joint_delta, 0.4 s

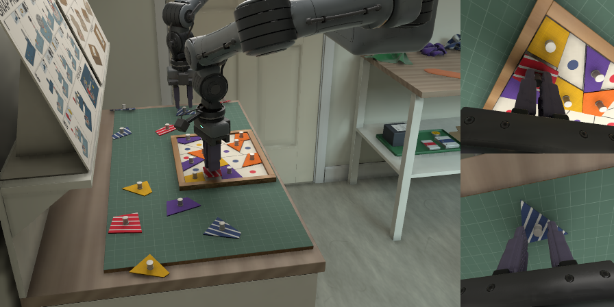R joints 95 54 -123 99 -61 -2 43, 456 -354 891, 0 0 -100, -100 0 0, 30. L joints 89 25 -113 103 -68 -6 9, 427 107 901, 0 0 -100, 35 -93 0, 10. Torso joints 470. Base. Camera 574 1246 1499, -15 -88 -44, -99 17 -1

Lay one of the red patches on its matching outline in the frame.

R486495499492512494497500 L487498493489511490486490
